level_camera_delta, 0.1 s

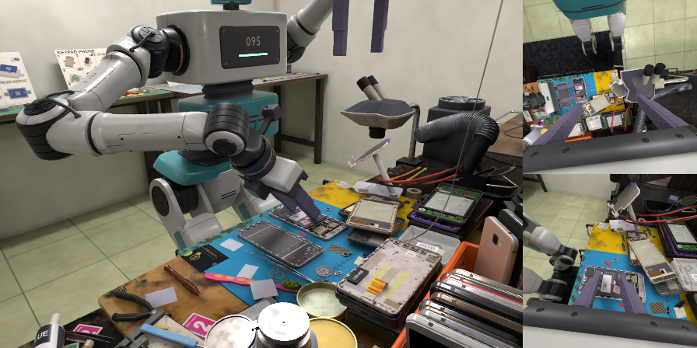R 73 317 631, 49 74 46, 69 0 -73, 44. L 196 25 758, 0 100 0, 71 0 70, 128. Camera 341, -1 36 93, 100 3 0

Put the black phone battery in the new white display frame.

R504499495501501502500 L501500500
